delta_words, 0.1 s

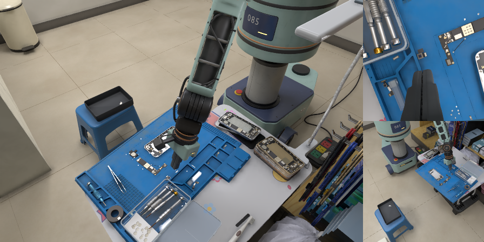R -33 631 415, -27 94 -20, -62 -1 78, 0. Camera 1083, -1 71 70, 100 1 0

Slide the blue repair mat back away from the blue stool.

R right 18 down 21 near 19 tipaway 0
